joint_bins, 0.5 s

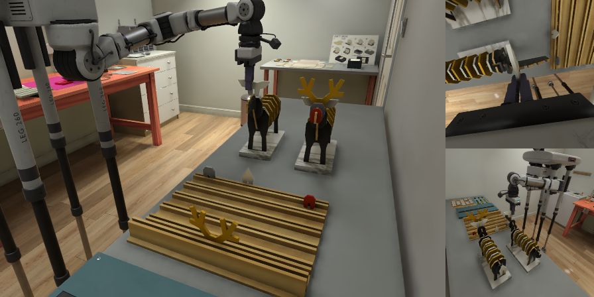R joints -86 101 81 101 77 97 -19, 649 278 277, 0 0 -100, 3 -100 0, 5. Torso joints 677. Base. Camera 955 -640 493, -37 83 -41, 92 40 -2

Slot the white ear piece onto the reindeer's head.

127 123 134 129 134 123 130 1 128 128 128 128
